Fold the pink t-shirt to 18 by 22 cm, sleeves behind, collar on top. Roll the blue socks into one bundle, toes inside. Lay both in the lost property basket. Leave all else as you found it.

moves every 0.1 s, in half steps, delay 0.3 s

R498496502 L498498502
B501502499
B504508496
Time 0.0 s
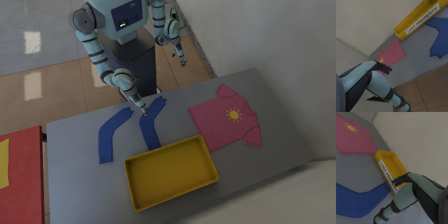C566 R473697342500600500563500422081t513490603i518589604m503590605e417702396 L526699428500600500437500578080t513510603i518411604m503410605e498713490

B508516492
B512524488
L511500504 B516531485
B520538481
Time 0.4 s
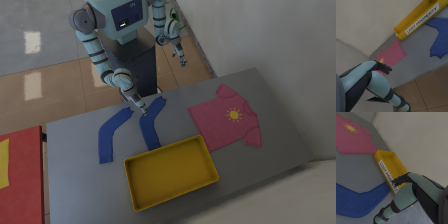C566 R473697343500600500562500421081t513490603i518589604m503590605e420702397 L528699428501600501438500579080t513510603i518411604m503410605e502713490

B523544478
B525549475
R500498502 B528554473
B530557472
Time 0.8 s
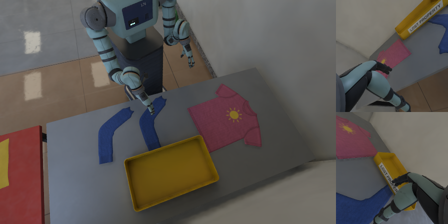C566 R483696344500600500558500419081t513490603i518589604m503590605e430702400 L542699427500600501442500581080t513510603i518411604m503410605e515713490

B531559470
B532561469
B532561469
B532560470
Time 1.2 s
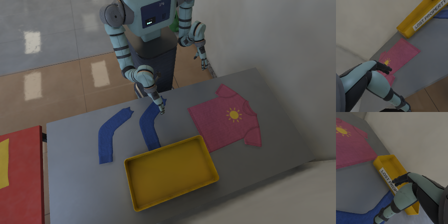C566 R498697346500600500551500414081t513490603i518589604m503590605e449702406 L563699423500600501449500586080t513510603i518411604m503410605e541713488

B531559471
B529556472
B527552474
B525548476
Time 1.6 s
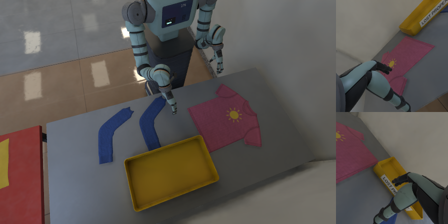C566 R516697346500600500543500410081t513490603i518589604m503590605e471702410 L588700417500600500457500590080t513510603i518411604m503410605e571713484

B522542479
B518535482
B514528486
B511522490
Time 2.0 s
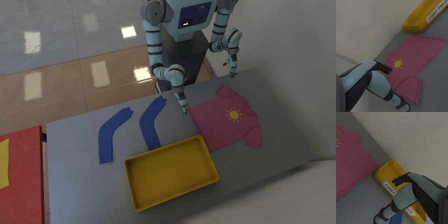C566 R532697345500600500535500406081t513490603i518589604m503590605e496702413 L610700410500600500465500594080t513510603i518411604m503410605e601713477

B507514493
hold
hold
hold
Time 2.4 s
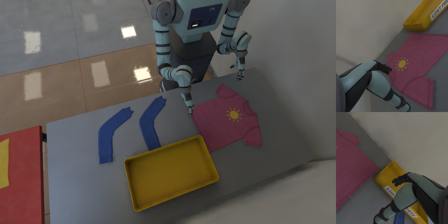C566 R538697344500600500532500405081t513490603i518589604m503590605e504702413 L618700406500600500468500595080t513510603i518411604m503410605e612713473

hold
hold
hold
hold
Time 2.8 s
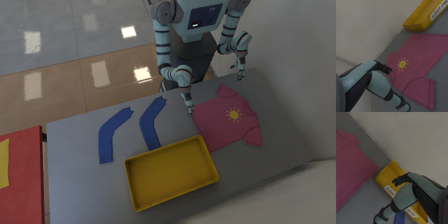C566 R536697344500600500532500405081t513490603i518589604m503590605e504702413 L617699406500600500468500595080t513510603i518411604m503410605e612713473

hold
hold
R511532517t500502501i500498501m500498500e466510513 L501530506500496500500t500498501i500502501m500502500e549506531
R527568532500498500500t500504501e453524534 L503564508500492500500t500496501e600506559
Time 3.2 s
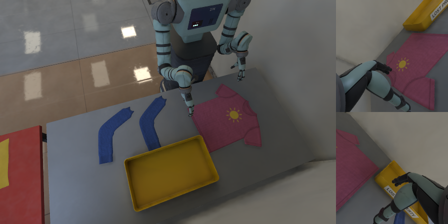C566 R537697344500600500532500405081t513490603i518589604m503590605e504702413 L617700406500600500468500595080t513510603i518411604m503410605e612713473

R532578540500496500500t500515504i500491503m500495501 L506574511500492500500t500485504i500509503m500505501e607498562
R532574538t500503501i500496501m500496500 L506572513498492502500t500497501i500504501m500504500e577494555
R527570532500498498500t500504500i500496500m500495500 L504566512498492502500t500496500i500504500m500505500e548494547
R523566531500496498500i500499499m500494500 L501560508500492500500i500501499e530494538
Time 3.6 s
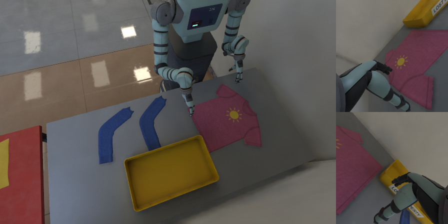C566 R540707348500600500532500405081t513492604i518587605m503588605e499704417 L617709407501600501465500594080t513508604i518413605m503412605e623714480

R521560529i500498499 L501556506500492500500i500502499m500505500
R520556525500498500500t500502500i500496500m500495500 L501552508500492500500t500498500i500504500m500505500
R520550523500496500500t500503500i500495500m500496500 L503546508498492500500t500497500i500505500m500505500
R517544522t500506500i500495500m500494500 L503540506498492500500t500494500i500505500m500505500
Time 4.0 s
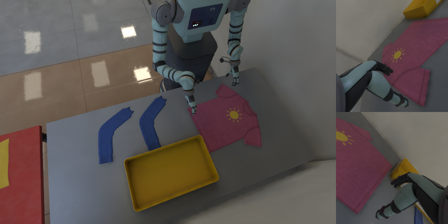C566 R547722355500600500534500406071t513498605i518581606m503582606e495709426 L618723408500600500459500591071t513502605i518419605m504417605e635712490

R513538520t500509500i500496500 L501536506500492500500t500491500i500504500m500505500
R511532517500498498500t500510500i500494500m500493500 L501528506500492500500t500490500i500505500m500507500
R510524513500496498500 L499522504500492500500t500497500i500505500m500505500
R508518511500496500500t500504500i500493500m500495500 L501518504500490500500t500496500i500507500m500505500
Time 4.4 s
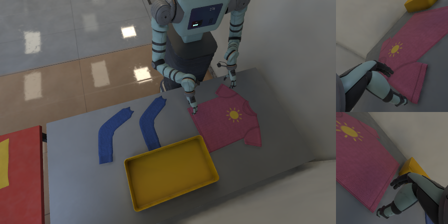C566 R551733360500600500536500407061t513503605i518576605m504576606e493711432 L619734410500600500453500589061t513497605i518424605m504423605e637712495

R505512507m500495500 L500512502498490500500m500505500
R503506506500498500500t500503500i500495500m500495500 L498506502498492500500i500505500m500505500e498502500
Ri500495500m500495500 L500500502500496500500t500497500i500505500m500505500
Rt500503500 L500498502t500497500m500504500
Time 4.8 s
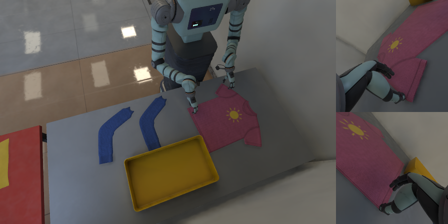C566 R553739362500600500538500408047t513511605i518569605m504570606e493712434 L619739410500600500447500585048t513491605i518430605m504430605e635712497

Rt500504499i500496499m500497499 Lt500496500
Rt501511498i500493499m500495499 Lt500494499i500504499m500503499
Rt500502500i500499500m500499500 Lt500499500i501500500m500501500
Rt500498500i500502500m500501500 Li500499500m500499500
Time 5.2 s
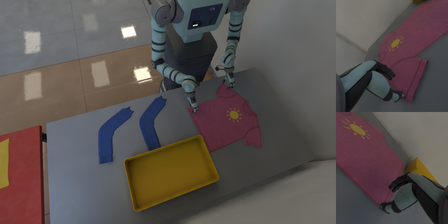C566 R553740363500600500539500408038t513514605i518564605m504564606e492712434 L619740410500600500445500584039t513487605i518436605m504436605e635713497

Lt500501500m500499500
Ri500502500
Rt500499500
hold
